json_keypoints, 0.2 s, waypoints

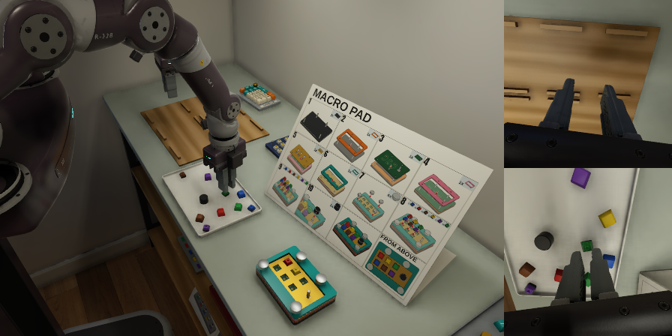R 451 47 45, -1 -1 -100, 88 47 -1, 13. L 365 442 120, -1 -1 -100, -15 99 0, 36. Base. Camera 321 -674 683, 20 75 -63, 96 -27 -1
{"right": {"points": [452.0, 48.2, 165.3, 436.5, 39.3, 45.5, 465.4, 54.7, 45.1]}, "left": {"points": [366.0, 442.6, 239.6, 361.1, 469.5, 119.5, 369.3, 414.4, 119.7]}, "base": [0.0, 0.0, 0.000]}

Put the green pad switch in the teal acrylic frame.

{"right": {"points": [452.0, 48.4, 160.4, 436.7, 40.4, 40.5, 465.5, 55.7, 40.2]}, "left": {"points": [366.0, 442.2, 239.7, 361.1, 469.1, 119.6, 369.3, 413.9, 119.8]}, "base": [0.0, -0.1, 0.000]}
